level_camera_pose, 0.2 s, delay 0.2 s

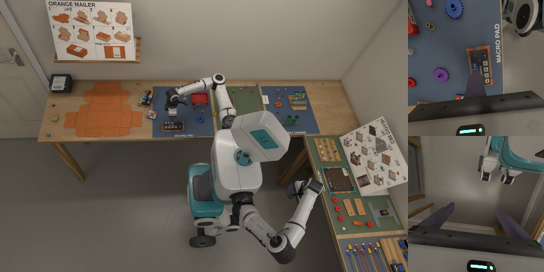R 567 1329 415, 0 100 0, -9 0 100, 128. L -54 1533 1020, 1 100 0, 9 0 -100, 0. Base. Camera 2394, 8 86 51, 100 -10 0
R642832354500600500491500600128 L486883505501600500509500400000 B500500500

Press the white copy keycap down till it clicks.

L486887505
